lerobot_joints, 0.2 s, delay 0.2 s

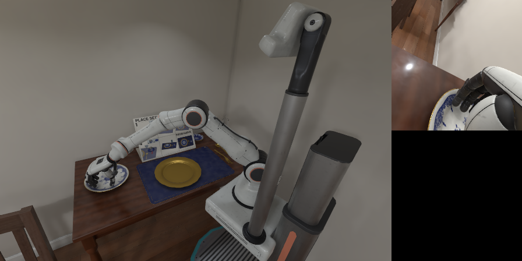R joints -39 46 80 2 15 -27, 665 498 31, 17 -8 -98, 60 80 4, 65, tips 20 24 177, 30 110 178, 6 110 178, -18 111 173, -39 113 155. Torso joints 453. Base. Camera -213 643 770, 65 -61 -46, -67 -74 4
{"j1.pos": -38.6, "j2.pos": 46.3, "j3.pos": 80.2, "j4.pos": 2.1, "j5.pos": 14.9, "j6.pos": -27.1, "grip.pos": 48, "thumb_x.pos": 19.8, "thumb_y.pos": 23.6, "thumb_z.pos": 176.7, "index_x.pos": 29.7, "index_y.pos": 109.7, "index_z.pos": 177.6, "middle_x.pos": 5.6, "middle_y.pos": 109.9, "middle_z.pos": 177.6, "ring_x.pos": -17.8, "ring_y.pos": 111.0, "ring_z.pos": 172.7, "little_x.pos": -38.7, "little_y.pos": 113.5, "little_z.pos": 155.0, "t1.pos": 453.4, "forward.pos": 0.0, "left.pos": 0.0, "turn_left.pos": 0.0}

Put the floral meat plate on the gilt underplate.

{"j1.pos": -47.1, "j2.pos": 41.1, "j3.pos": 89.7, "j4.pos": -25.7, "j5.pos": 11.9, "j6.pos": 8.4, "grip.pos": 49, "thumb_x.pos": 23.8, "thumb_y.pos": 21.6, "thumb_z.pos": 176.7, "index_x.pos": 30.7, "index_y.pos": 109.7, "index_z.pos": 178.6, "middle_x.pos": 5.6, "middle_y.pos": 109.9, "middle_z.pos": 177.6, "ring_x.pos": -17.8, "ring_y.pos": 111.1, "ring_z.pos": 172.7, "little_x.pos": -38.6, "little_y.pos": 113.6, "little_z.pos": 155.0, "t1.pos": 453.2, "forward.pos": -0.1, "left.pos": 0.0, "turn_left.pos": 0.0}
